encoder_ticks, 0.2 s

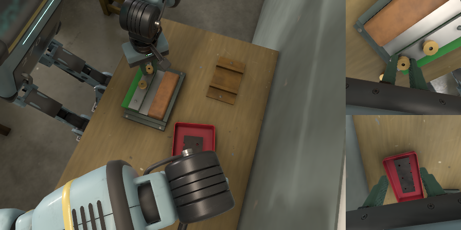R joints 142 34 -102 72 -75 93 -67, 622 -253 158, 0 0 -100, -97 -24 0, 63. L joints 135 22 -101 117 97 -79 46, 405 47 51, 0 0 -100, -73 -68 0, 22. Torso joints 309. Base. Camera 597 -279 663, -12 32 -94, 94 33 0
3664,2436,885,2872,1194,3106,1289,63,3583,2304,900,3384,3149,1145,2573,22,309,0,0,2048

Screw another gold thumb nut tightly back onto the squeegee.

3664,2435,885,2870,1194,3106,1289,63,3571,2312,911,3383,3145,1137,2249,0,309,0,0,2048
